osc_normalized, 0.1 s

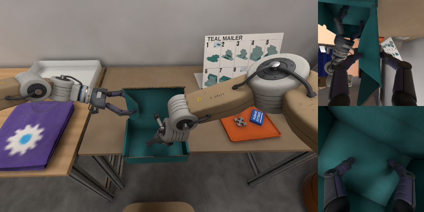R 406 -11 19, 37 18 -91, 44 -90 0, 81, tips 0 -49 146, 0 49 147. L 468 93 173, 9 -89 -45, 99 13 -8, 43, tips 0 29 146, 0 -31 147. Base. Head -1 49. Camera 96 0 600, 65 -2 -76, -2 -100 0

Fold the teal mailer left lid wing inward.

[0.000, 0.000, 0.000, 0.000, 0.000, 0.000, -0.29, 0.000, 0.000, 0.000, 0.000, 0.000, 0.000, -0.022, 0.066, 0.002, 0.001, 0.000, 0.029, -0.02, 0.000, 0.054, 0.005, 0.000, -0.061, -0.002, 0.000, 0.000, 0.000, 0.000, 0.000]
